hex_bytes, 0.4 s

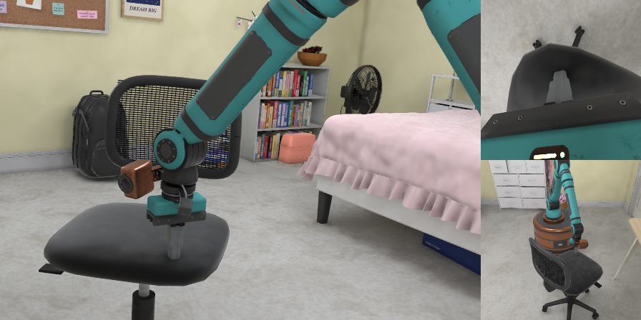R -101 446 984, -1 100 2, -87 0 -49, 0. Camera 948, 2 24 97, 100 -8 0

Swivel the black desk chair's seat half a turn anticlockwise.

7614438047F38102D5FFF
